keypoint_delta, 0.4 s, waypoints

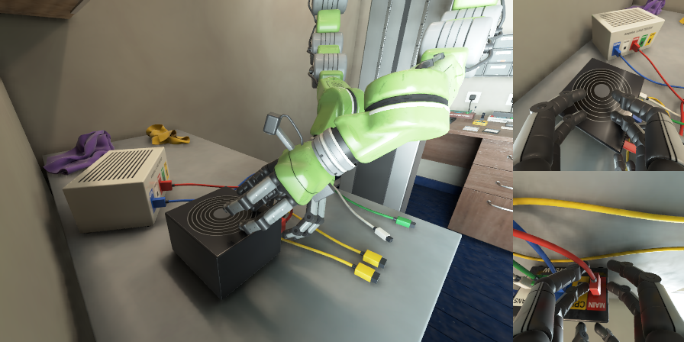R 49 286 367, -45 82 -36, 70 7 -71, 24, tips 18 -20 146, 18 20 147, -18 20 146, -18 -22 146. L -23 208 322, -74 63 22, 29 0 96, 36, tips 19 26 146, 18 -26 147, -18 -26 147, -18 27 147. Base. Camera 325, -1 41 91, 100 2 0

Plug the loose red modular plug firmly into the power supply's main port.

R504491511507506502515504496t500500500i500500500m500500500r500502500 L500516503500501495503501504t500501500i500499500m500493501r500498501 B500500500
